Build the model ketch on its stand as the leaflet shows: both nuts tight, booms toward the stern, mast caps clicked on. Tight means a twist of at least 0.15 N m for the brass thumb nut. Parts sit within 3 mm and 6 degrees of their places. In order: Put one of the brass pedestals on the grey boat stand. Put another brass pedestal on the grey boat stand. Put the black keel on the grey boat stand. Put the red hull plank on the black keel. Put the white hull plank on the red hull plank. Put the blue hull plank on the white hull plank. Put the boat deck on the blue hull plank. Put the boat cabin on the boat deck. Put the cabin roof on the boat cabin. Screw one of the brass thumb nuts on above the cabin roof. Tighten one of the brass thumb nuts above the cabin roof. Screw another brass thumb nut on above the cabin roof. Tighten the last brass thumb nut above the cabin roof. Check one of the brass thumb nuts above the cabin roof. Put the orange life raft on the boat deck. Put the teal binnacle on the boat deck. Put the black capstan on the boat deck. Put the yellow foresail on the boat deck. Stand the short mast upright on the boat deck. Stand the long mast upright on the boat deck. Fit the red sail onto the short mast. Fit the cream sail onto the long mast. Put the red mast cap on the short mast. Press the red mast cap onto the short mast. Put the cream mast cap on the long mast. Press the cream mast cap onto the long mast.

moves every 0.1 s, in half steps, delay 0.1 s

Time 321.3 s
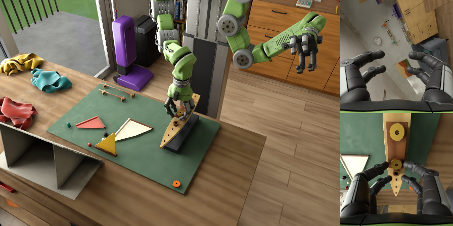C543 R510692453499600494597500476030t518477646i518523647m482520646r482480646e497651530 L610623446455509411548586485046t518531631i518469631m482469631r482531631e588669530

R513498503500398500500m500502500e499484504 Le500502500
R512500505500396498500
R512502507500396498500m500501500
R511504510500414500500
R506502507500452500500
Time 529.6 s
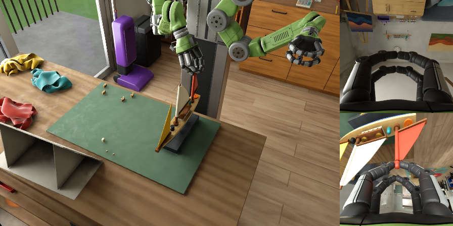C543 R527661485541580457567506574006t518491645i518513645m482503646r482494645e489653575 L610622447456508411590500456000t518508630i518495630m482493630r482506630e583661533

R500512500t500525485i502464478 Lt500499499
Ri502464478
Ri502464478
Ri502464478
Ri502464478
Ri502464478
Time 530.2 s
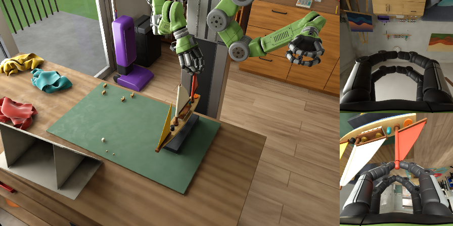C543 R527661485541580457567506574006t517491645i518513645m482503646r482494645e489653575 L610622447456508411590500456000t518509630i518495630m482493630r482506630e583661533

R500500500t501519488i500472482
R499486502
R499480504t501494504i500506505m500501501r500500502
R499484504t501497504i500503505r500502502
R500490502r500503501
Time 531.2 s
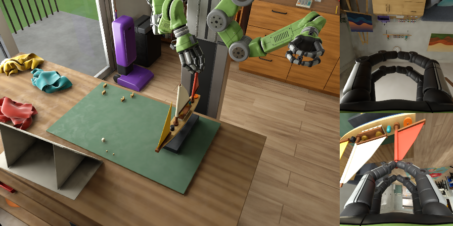C543 R528659485541581457567506574000t519495646i518506646m482505647r482495647e489652574 L610622446456508411590500456000t518509630i518495630m482493630r482506630e583661533

Rt500519489i500472483m500470481r500530481
Rt500514492i500478488m500476486r500524486
hold
Rt500515492m500475486r500525486
Ri500477487m500474485r500526485
Ri500476486
Rt500516491
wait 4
Rt500515492i500477487m500475485r500525485
Rt500506496i500488493m500487492r500514492 Lt500498499
Rt500492500i500504499m500504498r500496498
Rt500485501i500513501m500514500r500486500
Ri500514502m500514501r500486501
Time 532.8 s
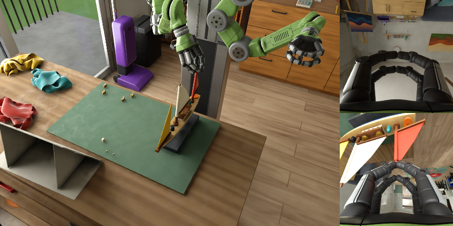C543 R528659485541581457567506574000t519492645i518507645m482507645r482493645e489652574 L610622446456508411590500456000t518508630i518495630m482493630r482506630e583661533

Rt500492501
hold
Lr500499499
hold
hold
Lr500498499
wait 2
R502502501
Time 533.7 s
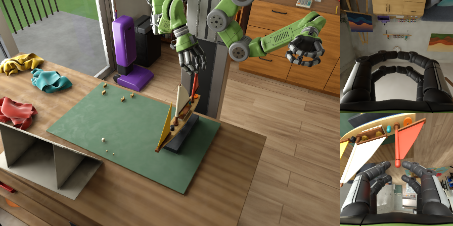C543 R528659485541581457567506574023t519481647i518520647m482520647r482480647e489652574 L610622446456508411590500456000t518508630i518495630m482493630r482507630e583661533

R504504499 Lt500499499
R506504499
R506504501
R506504501
R506504501
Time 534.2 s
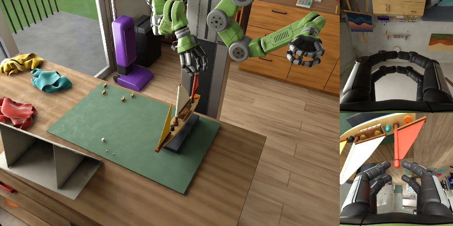C543 R529660485541581457567506574023t519480647i518520647m482520647r482480647e490653574 L610622446456508411590500456000t518509630i518496630m482493630r482507630e583661533

hold
hold
Lr500497499
Lm500503499
Lt500498499
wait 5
Rt500505500i500494500m500494500r500506500 Lm500502499
R500500500
Rt500505500i500494500m500494500r500506500 Lr500498499
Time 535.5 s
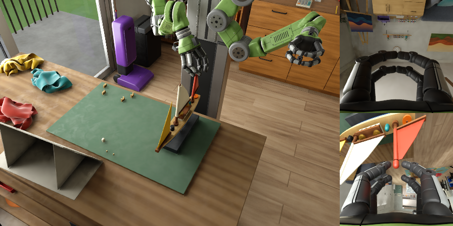C543 R530661484541581457567506574016t519484647i518516647m482516647r482484647e490653574 L610622446456508411590500456000t518508630i518495630m482494630r482506630e583661533

Rt500505500i500494500m500494500r500506500
Rt500505500i500494500m500494500r500506500
Rt500501500i500499500m500494500r500506500
Rt500500499m500494499r500506499
Rt500504498i500493497m500497498r500503498
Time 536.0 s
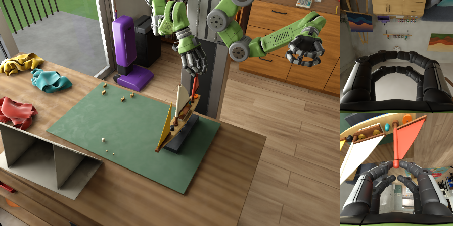C543 R530661484541581457567506574012t519486647i518514648m482507647r482493647e490653574 L610622446456508411590500456000t518508630i518495630m482494630r482506630e583661533

Rt500509497i500487495m500492496r500508496
Rt500513495i500481492m500487493r500513493
Rt500514494i500480491m500486493r500515493
hold
hold
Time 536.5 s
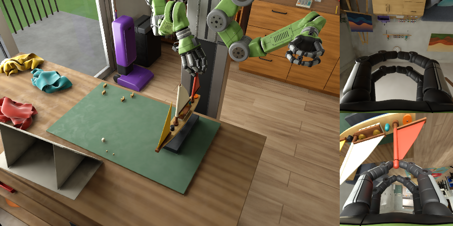C543 R530661484541581457567506574008t519488647i518512647m482506645r482495645e490653574 L610622446456508411590500456000t518508630i518495630m482494630r482506630e583661533

hold
hold
hold
hold
hold
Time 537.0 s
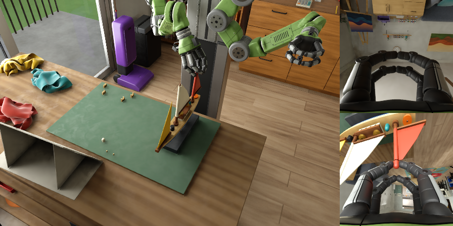C543 R530661484541581457567506574008t519488647i518512647m482506645r482495645e490653574 L610622446456508411590500456000t518508630i518495630m482494630r482506630e583661533

hold
R499496502
R499494502
R500494502
R500494502
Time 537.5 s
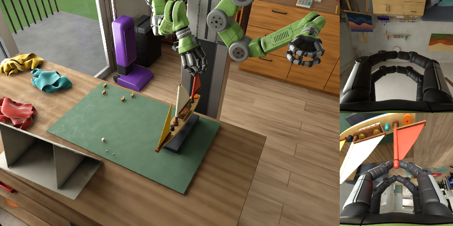C543 R530660484541581457567506574008t519488647i518512647m482506645r482495645e490653573 L610622446456508411590500456000t518508630i518495630m482494630r482506630e583661533

hold
hold
R499498502
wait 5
Lr500499499
hold
Lt500499499
hold
Lr500498499
R497500505500498498500
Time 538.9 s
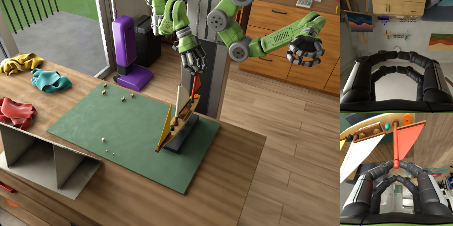C543 R530660484541581457567506574008t519488647i518512647m482506645r482495645e490653573 L610622446456508411590500456000t518509630i518496630m482494630r482507630e583661533

R493500506497496495500
R491502506497494495500
R491502506497494497500
R493504504499496496500
R495504503
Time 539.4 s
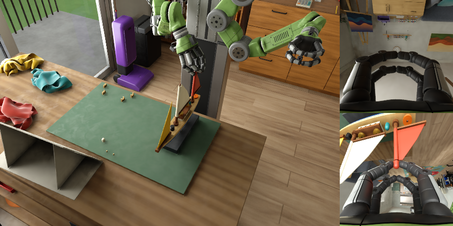C543 R528660485546578457564505577008t519488647i518512647m482506645r482495645e489654575 L610622446456508411590500456000t518509630i518496630m482494630r482507630e583661533

R497502503500500500500
hold
Lr500497499
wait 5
Rt500507498i500490496m500493497r500507497
Rt500501500i500499500m500499500r500501500
Rt500499500i500501500m500501500r500499500
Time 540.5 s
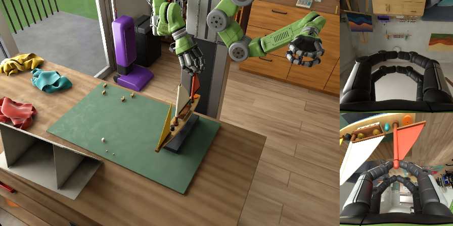C543 R528661485546578457564505577009t519488647i518513647m482506645r482494646e489654576 L610622446456508411590500456000t518509630i518496630m482494630r482506630e583661533

Rt500499500i500501500m500501500r500499500
Rt500498499i500501499m500502499r500498499
Rt500497499i500502499m500503499r500497499
Rt500493499i500506499m500509500r500490500
Rt500495500i500505500m500509501r500490501
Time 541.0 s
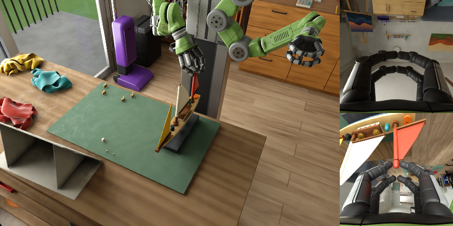C543 R528661485546578457564505577018t519483646i518517647m482511645r482489645e489654576 L610622446456508411590500456000t518509630i518496630m482494630r482506630e583661533

Rt500498500i500503500m500508501
Rm500504501r500496501 Lt500498500
hold
Lt500498499
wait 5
R499480502t500498500i500502500m500503500r500497500
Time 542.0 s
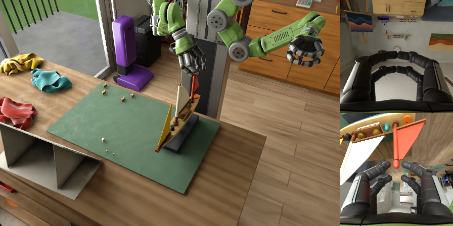C543 R528660485546578457564505577023t519481646i518520647m482519646r482481647e489654576 L610622446456508411590500456000t518508630i518495630m482494630r482506630e583661533

R496462501
R480460495502506501500i500501500m500502500r500498500
R462472487506514501500e502490473 Lr500498498
R437498476509520502500e497498478
R416522469511528503500e494500483
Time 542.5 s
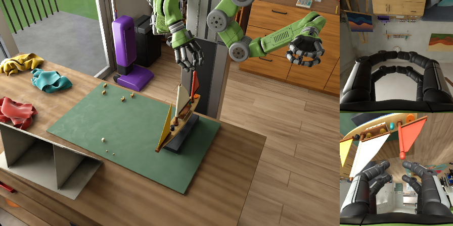C543 R518655481540581456572502569026t519479646i518521647m482521646r482479647e489651570 L610622446456508411590501456000t518508630i518495630m482494630r482507630e583662533

R407536465511534503500 Lt500499499r500498499
R405546465511538503500
R407550465509542504500
R409552466510544506500
R410554468510546506500
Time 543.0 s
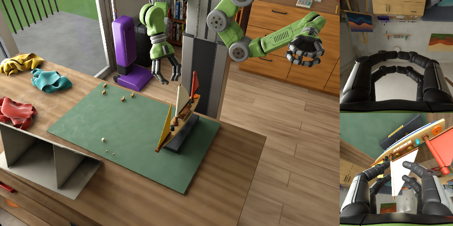C543 R494666472523586454591498542026t519479646i518521647m482521646r482479647e486653566 L610622446456508411590500456000t518509630i518495630m482494630r482507630e583662533

R412556468507550504500
R411556466503552505500
R411556466501550506500
R414558467499550504500
R414560467497552505500
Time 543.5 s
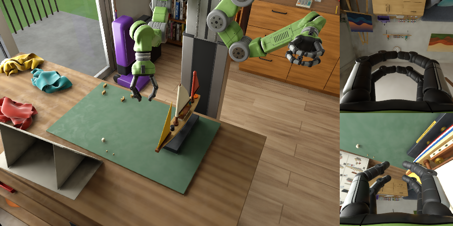C543 R469682462498588453600500496026t519479646i518521647m482521646r482479647e484658561 L610622446456508411590500456000t518509630i518495630m482494630r482507630e583662533

R414560467495550505500
R414560467495548503500
R414558467493546504500
R414558467491544504500
R416558469489540505500
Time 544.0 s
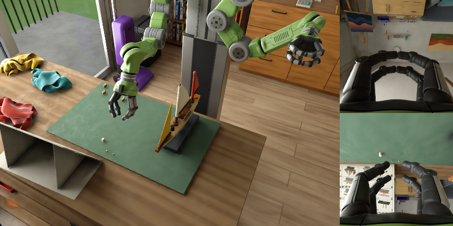C543 R445699453475586456589502454026t519479646i518521647m482521646r482479647e480662553 L610622446456508411590500456000t518509630i518495630m482494630r482507630e583662533

R421556470489534505500
R432550473491526504500
R445540478493520504500
R462528487493514504500
R475516492494508501500
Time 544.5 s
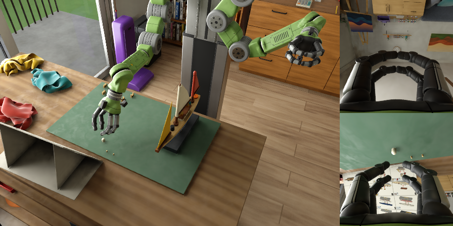C543 R427711446463583458575501434026t519479646i518521647m482521646r482479647e476663546 L610622446456508411590500456000t518509630i518495630m482494630r482507630e583662533

R489506497496504501500
hold
hold
R500500502
hold
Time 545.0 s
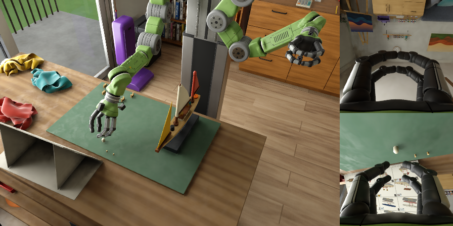C543 R426712446462582457574500433026t519479646i518521647m482521646r482479647e475663545 L610622446456508411590500456000t518509630i518495630m482494630r482507630e583662533

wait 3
Lt500498499
hold
hold
R500524502 Lr500497499
R500548502502500500500
R501550504
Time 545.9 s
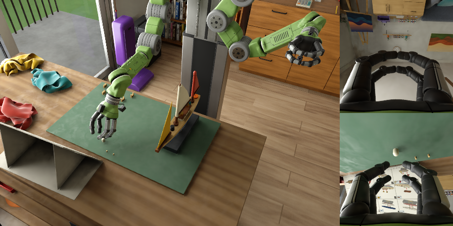C543 R426718446462582458574500433026t519479646i518521647m482521646r482479647e475664545 L610622446456508411590500456000t518508630i518495630m482494630r482506630e583662533

R500534502
R500518502
hold
hold
hold
hold
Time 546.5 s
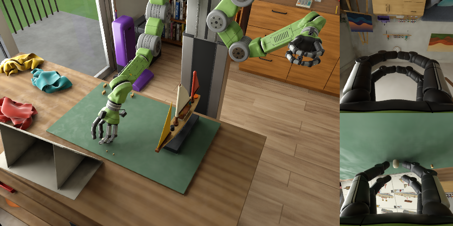C543 R426723446462582458574500433026t519479646i518521647m482521646r482479647e475664545 L610622446456508411590500456000t518508630i518495630m482494630r482506630e583662533

hold
Lt500499499
hold
Lr500498499
hold
Rt500502500i500497500m500498500r500503500
R499500502t500504500i500495500m500495500r500505500
Rt500504500i500495500r500505500
Rt500504500i500495500m500495500r500505500
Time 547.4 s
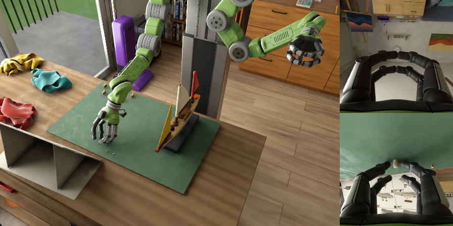C543 R426723446462582458574500433019t519482646i518517647m482517646r482483647e475664545 L610622446456508411590500456000t518509630i518495630m482494630r482506630e583662533

Rt500504500i500495500m500495500r500505500
Rt500504500i500494500m500495500r500505500
Rt500504500i500494500m500495500r500505500
Rt499500500i500499500m500495500r500505500
Rt500499500m500495500r500505500
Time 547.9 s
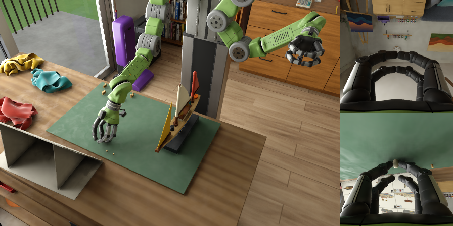C543 R426723446462582458574500433011t519486647i518513648m482510647r482490647e475664545 L610622446456508411590500456000t518509630i518495630m482494630r482506630e583662533

Rm500495500r500505500
Rt500501500i500498499m500497500r500502500
Rt500506498i500491497m500495497r500506497
Rt500510496i500485494m500489494r500512494
Ri500487495r500511495
